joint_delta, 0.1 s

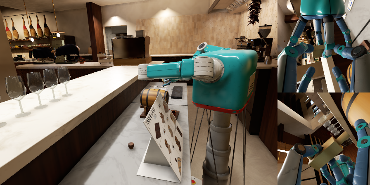R joints 94 57 -124 119 -74 -53 67, 471 -78 299, 51 86 7, -85 52 -9, 15, tips 0 -14 122, 76 0 122, 0 15 122, -85 0 118. L joints 82 25 -87 127 -2 -89 137, 427 -57 308, 87 -46 -20, -43 -48 -76, 54, tips 0 34 123, 34 0 123, 0 -34 123, -34 0 123. Torso joints 505. Base. Camera -232 1028 555, 64 -71 -28, -75 -66 -4

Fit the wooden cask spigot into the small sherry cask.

R499500500500500500500485t500525482i500500500m500464470r499500500 L500498496452487548496493t500496500i495500500m500505500r505500500
